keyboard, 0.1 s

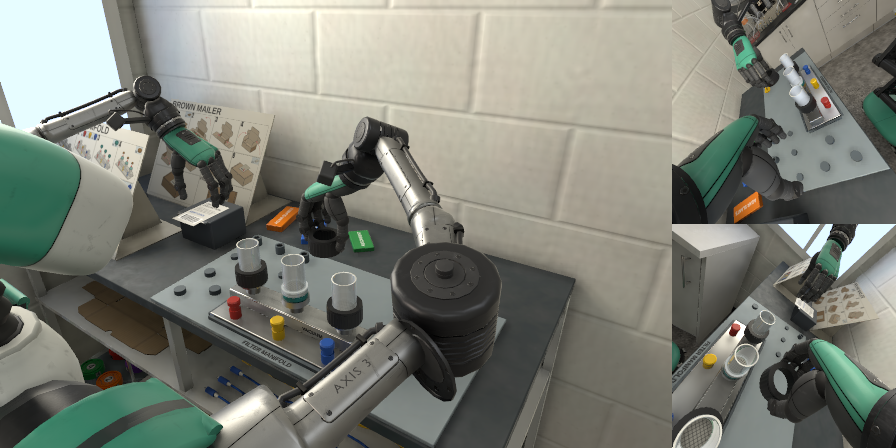R -29 398 728, 0 100 1, -77 0 64, 52, tips 15 13 124, 21 81 125, 4 80 125, -12 74 122, -27 76 109. L -285 377 877, 0 100 1, -91 0 42, 70, tips 15 -4 125, 21 -89 125, 4 -90 126, -13 -90 122, -27 -90 109. Base. Camera 564, -1 45 89, 100 2 0

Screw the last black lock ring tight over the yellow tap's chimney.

R> a7 r10 s7 q8 x15 L> x1
